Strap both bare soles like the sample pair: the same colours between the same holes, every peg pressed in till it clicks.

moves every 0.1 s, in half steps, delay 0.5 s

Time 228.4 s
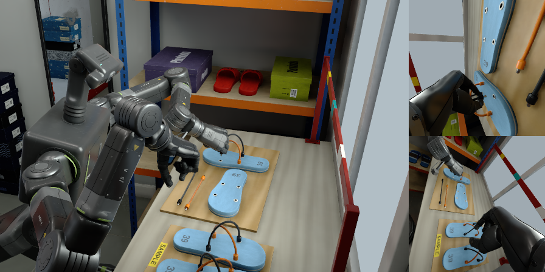C527 R488626446500600501572500570011t515529624i515565625m506544574r490540566l479539560e440639394 L519671561534569563414497550002t515467624i516444626m507455563r490457556l478458551e476629621

L500498502
hold
hold
hold
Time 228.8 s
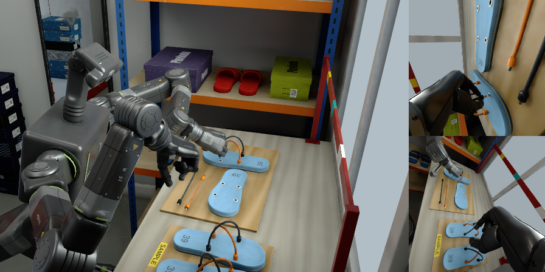C527 R488626446500600501572499570011t515529624i515565625m506544574r490540566l479539560e439638393 L519674562535567565414495551003t515468625i516444626m507455564r490457557l479459552e477629621

hold
hold
L499498504
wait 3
L498502502497500496500
L496506503493500493500
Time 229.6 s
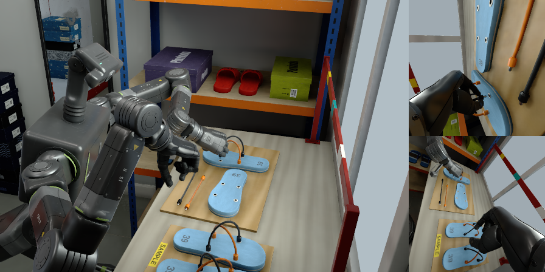C527 R488626446500600501572499570011t515529624i515565625m506544574r490540566l479539560e439638393 L519674562534568565414495551003t515468625i516444626m507455566r490458559l479460553e477629621

L495508505
L498506504
L500508502
L498508502
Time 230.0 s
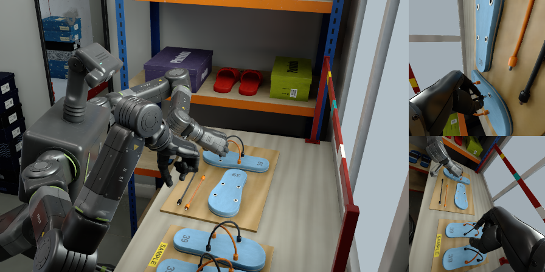C527 R488626446500600501572499570011t515529624i515565625m506544574r490540566l479539560e439638393 L519674562535568565414496550003t515468625i516444626m507455566r490458559l479460553e476629621

L498504502
hold
hold
L498502502500500498500t501490497i501509497
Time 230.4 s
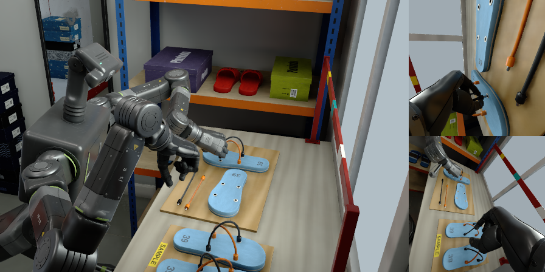C527 R488626446500600501572500570011t515529624i515565625m506544574r490540566l479539560e439638393 L519676562537569563414499551003t515468625i516444626m507455566r490458559l479460553e476631623

L498504502501500496500t501489497i502510497m500500498r500499498l500499499
L496504501t502488497i502512496
L496504501499500496500t503487496i503515494m500500497r500499498l500499499
L496506503497500496500t503485495i503517493
